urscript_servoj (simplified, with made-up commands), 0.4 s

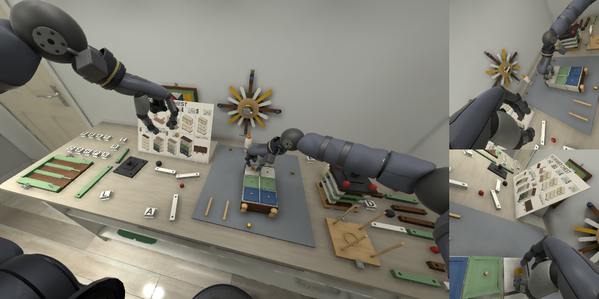R joints 87 27 -98 85 91 -43 -5, 585 -6 93, 0 1 -100, 48 88 1, 13, tips 15 28 125, 16 66 126, 6 44 71, -10 40 63, -21 39 59. L joints 149 72 -117 121 112 -71 14, 421 250 365, 0 0 -100, -82 58 0, 23, tips 15 -27 124, 24 -66 126, 7 -66 125, -10 -40 66, -21 -40 59. Torso joints 701. Base. Head 13 42. Camera 132 19 580, 73 17 -66, 22 -98 0
right: servoj([1.5112, 0.4736, -1.7112, 1.4874, 1.5890, -0.7437, -0.0806])
right: rq_move(221)
right: set_thumb([0.015, 0.028, 0.125])
right: set_index([0.016, 0.066, 0.126])
right: set_middle([0.006, 0.044, 0.071])
right: set_ring([-0.010, 0.040, 0.063])
right: set_little([-0.021, 0.039, 0.059])
left: servoj([2.6046, 1.2521, -2.0376, 2.1042, 1.9487, -1.2402, 0.2482])
left: rq_move(193)
left: set_thumb([0.015, -0.027, 0.124])
left: set_index([0.024, -0.066, 0.126])
left: set_middle([0.007, -0.066, 0.125])
left: set_ring([-0.010, -0.040, 0.066])
left: set_little([-0.021, -0.040, 0.059])
set_torso([0.701])
set_base([0.000, 0.000, 0.0000])
set_head([0.2231, 0.7257])

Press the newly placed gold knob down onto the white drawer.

right: servoj([1.5424, 0.4760, -1.7204, 1.4999, 1.6088, -0.7518, -0.0710])
right: rq_move(220)
right: set_thumb([0.015, 0.027, 0.125])
right: set_index([0.015, 0.066, 0.126])
right: set_middle([0.006, 0.045, 0.073])
right: set_ring([-0.010, 0.040, 0.066])
right: set_little([-0.021, 0.039, 0.060])
left: rq_move(194)
